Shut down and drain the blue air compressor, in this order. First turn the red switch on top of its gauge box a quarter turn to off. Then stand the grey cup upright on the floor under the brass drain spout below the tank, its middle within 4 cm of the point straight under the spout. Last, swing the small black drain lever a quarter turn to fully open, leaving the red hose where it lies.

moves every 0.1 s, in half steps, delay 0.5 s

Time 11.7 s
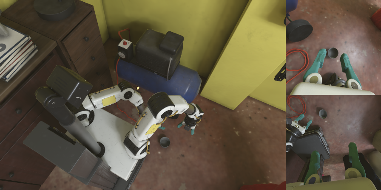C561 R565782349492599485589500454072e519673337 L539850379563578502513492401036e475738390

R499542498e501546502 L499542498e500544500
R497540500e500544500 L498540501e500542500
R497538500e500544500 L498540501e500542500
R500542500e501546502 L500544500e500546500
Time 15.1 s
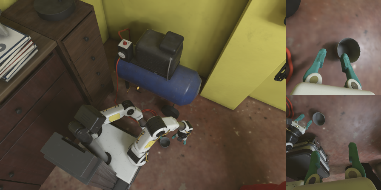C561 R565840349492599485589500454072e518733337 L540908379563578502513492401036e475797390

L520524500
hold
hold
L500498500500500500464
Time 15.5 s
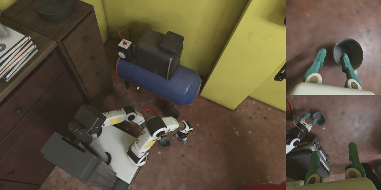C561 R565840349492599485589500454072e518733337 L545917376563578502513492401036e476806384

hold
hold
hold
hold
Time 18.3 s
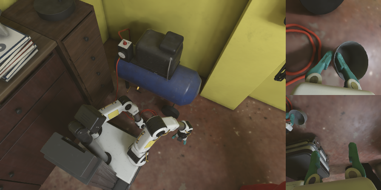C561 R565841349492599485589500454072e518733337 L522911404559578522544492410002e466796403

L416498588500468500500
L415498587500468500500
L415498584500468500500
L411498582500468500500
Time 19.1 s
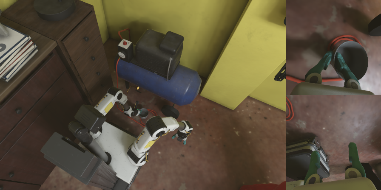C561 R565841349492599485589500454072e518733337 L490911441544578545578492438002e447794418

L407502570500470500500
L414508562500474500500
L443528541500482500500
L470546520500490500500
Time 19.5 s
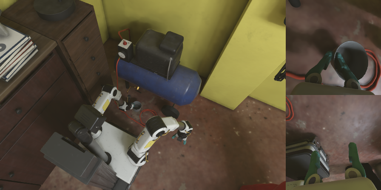C561 R565840349492599485589500454072e518733337 L474911455534578552589492454002e440794421

L489546506
L497534500
L500516497
hold
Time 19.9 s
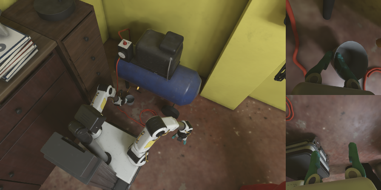C561 R565840349492599485589500454072e518733337 L455913470522578559596492475002e430798424

L502500499
hold
hold
L502500499500500500520
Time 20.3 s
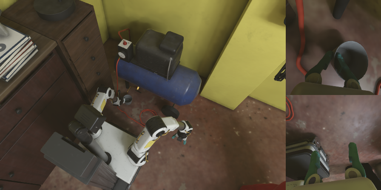C561 R565840349492599485589500454072e518733337 L452920472520578559597492477002e430804424

hold
hold
hold
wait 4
L496474491
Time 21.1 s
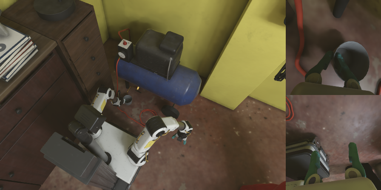C561 R565840349492599485589500454072e518733337 L452921472520578559597492477005e430805424

L496452481
L503442480506502498500
L516448485514502495474
L548458497528504491500
L578466507544504485500e528528491
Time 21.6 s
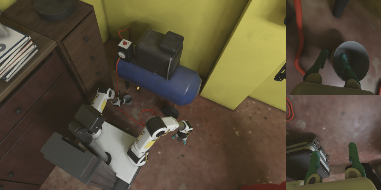C561 R565840349492599485589500454072e518733337 L452920471520578559597492477026e430804424

L596468508551506481500
L600458507553506480500
L604446502554506479500
L603438497553506480500
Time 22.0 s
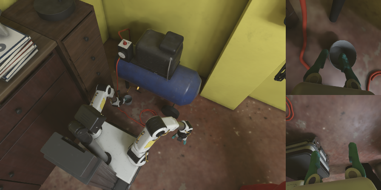C561 R565840349492599485589500454072e518733337 L454911468522574564597491476026e430796424

L602430493553506480500
L591432491548506484500
L560452493532504489500
hold
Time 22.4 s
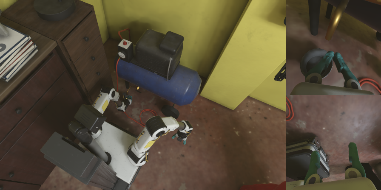C561 R565840349492599485589500454072e518733337 L473903470532546582594489469000e437802422

hold
hold
L508496517
L514490532502500499500
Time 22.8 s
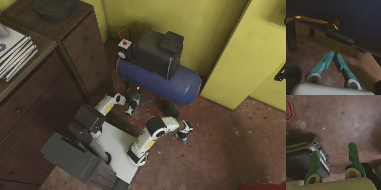C561 R565840349492599485589500454072e518733337 L491891469539514591592490462000e446808417

L512484529
L506480515
L502476499
L503472490
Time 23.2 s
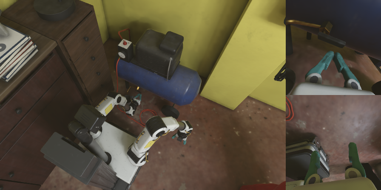C561 R565841349492599485589500454072e518733337 L493890469540510591592490461000e448810416

L504470485
L504468485
L499468486
L494466489
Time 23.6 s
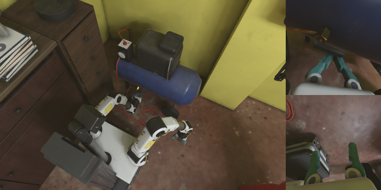C561 R565841349492599485589500454072e518733337 L495887473540510591592490461000e448809416

L490466493
L486468495
L483472498
L480476500
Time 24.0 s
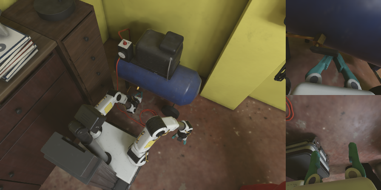C561 R565841349492599485589500454072e518733337 L495882470540510591592489461000e448803417

L481480502
L482484503
L484486505
L484490505
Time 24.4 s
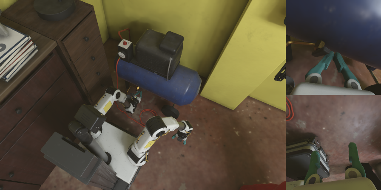C561 R565840349492599485589500454072e518733337 L494876468540510591591489461000e447797418

L490492503
hold
R499498498
hold
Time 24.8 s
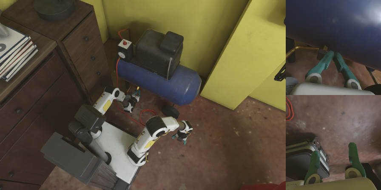C561 R565841349492599485589500454072e518733337 L490873468540510591592490461000e446793419

hold
hold
hold
hold
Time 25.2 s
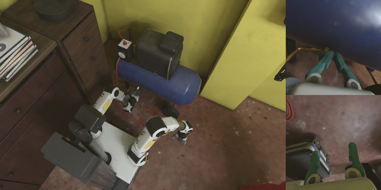C561 R565841349492599485589500454072e518733337 L489872469540510591591489461000e445792419

hold
L496494488
L498492471
L491488454
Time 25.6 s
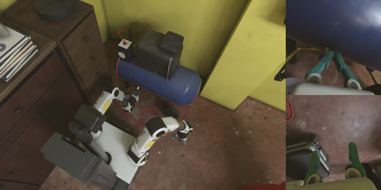C561 R565841349492599485589500454072e518733337 L489872469540510591591489461000e445792419

L485484444500500500540e494486502
R500498500 L475478436500500500540e494484502
L468476434502500499540
L465476431502500499540
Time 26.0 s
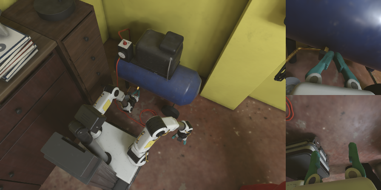C561 R565841349492599485589500454072e518733337 L489872467540510591592490461000e445792419

L469478436502500499540
L480486457502500499535
L491494482
hold
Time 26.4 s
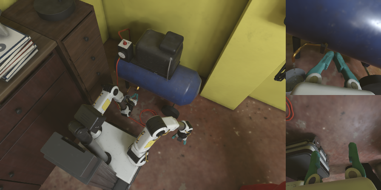C561 R565840349492599485589500454072e518733337 L485868456540510591592490461003e444788419

L500498500500500500500
hold
hold
hold
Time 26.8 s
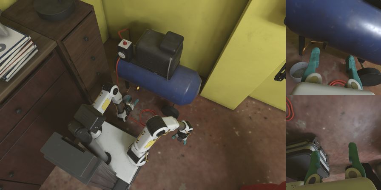C561 R565841349492599485589500454072e518733337 L480865445540509591591489461072e444785419

hold
hold
hold
hold
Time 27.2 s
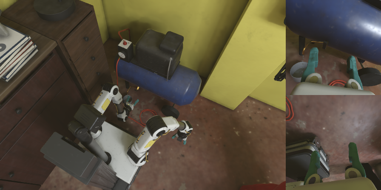C561 R565841349492599485589500454072e518733337 L480865445540509591591489461072e444785419

hold
hold
hold
hold
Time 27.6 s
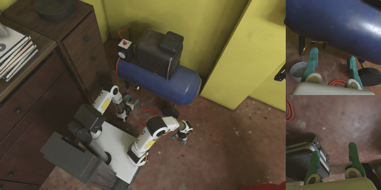C561 R565841349492599485589500454072e518733337 L480865445540509591591489461072e444785419

hold
hold
hold
hold
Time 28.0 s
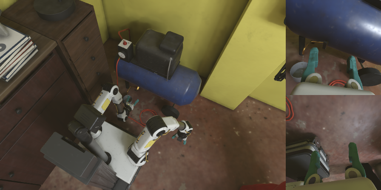C561 R565841349492599485589500454072e518733337 L480865445540509591591489461072e444785419

hold
hold
hold
hold
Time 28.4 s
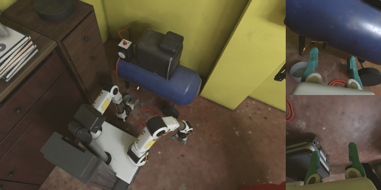C561 R565841349492599485589500454072e518733337 L480865445540509591591489461072e444785419

done
